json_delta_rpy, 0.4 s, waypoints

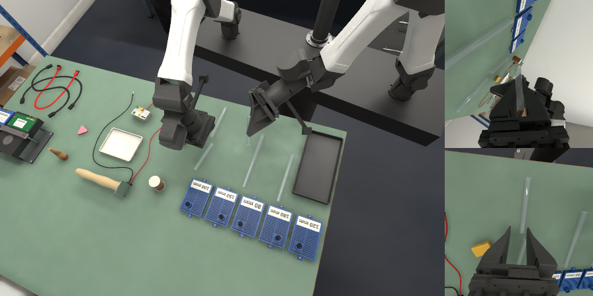R 427 -169 48, -15 8 -99, -13 99 10, 33. L 418 -20 109, 83 -48 -29, 49 37 79, 13. Camera 711 137 731, -31 -30 -90, -51 85 -10

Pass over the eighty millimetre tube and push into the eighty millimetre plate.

{"right": {"position": {"x": 1.2, "y": 19.4, "z": 1.9}, "rotation": {"roll": -4.0, "pitch": -7.7, "yaw": 1.5}}, "left": {"position": {"x": 48.8, "y": 20.9, "z": 4.6}, "rotation": {"roll": -8.5, "pitch": 9.9, "yaw": 7.9}, "grip": 0.11}}
